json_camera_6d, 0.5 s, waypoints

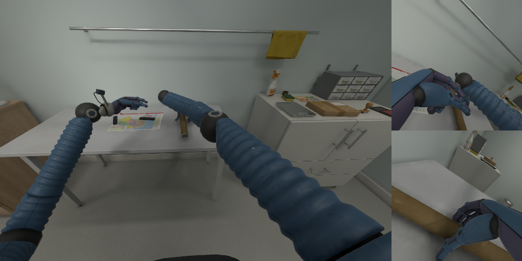R -103 -86 1001, -3 65 76, 100 -1 5, 80, tips 15 -5 142, 23 89 142, 6 90 142, -10 90 137. L -267 -137 683, 95 3 31, 24 57 -79, 8, tips 15 -24 144, 20 -59 142, 1 -35 83, -10 -32 71. Camera 538, 1 -81 -58
{"right": {"position": [-0.103, -0.086, 1.001], "rotation": [-0.043, -0.759, 0.649, 0.999, -0.013, 0.052], "gripper": 0.080, "thumb": [0.015, -0.005, 0.142], "index": [0.023, 0.089, 0.142], "middle": [0.006, 0.090, 0.142], "ring": [-0.010, 0.090, 0.137]}, "left": {"position": [-0.267, -0.137, 0.683], "rotation": [0.195, -0.822, -0.535, 0.239, 0.569, -0.787], "gripper": 0.008, "thumb": [0.015, -0.024, 0.144], "index": [0.020, -0.059, 0.142], "middle": [0.001, -0.035, 0.083], "ring": [-0.010, -0.032, 0.071]}}

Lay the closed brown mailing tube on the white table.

{"right": {"position": [-0.103, -0.145, 0.958], "rotation": [-0.044, -0.760, 0.648, 0.998, -0.012, 0.053], "gripper": 0.087, "thumb": [0.015, -0.010, 0.141], "index": [0.023, 0.093, 0.142], "middle": [0.006, 0.093, 0.142], "ring": [-0.010, 0.093, 0.137]}, "left": {"position": [-0.267, -0.137, 0.682], "rotation": [0.195, -0.822, -0.535, 0.238, 0.569, -0.787], "gripper": 0.008, "thumb": [0.015, -0.024, 0.144], "index": [0.021, -0.059, 0.142], "middle": [0.001, -0.035, 0.083], "ring": [-0.009, -0.032, 0.070]}}
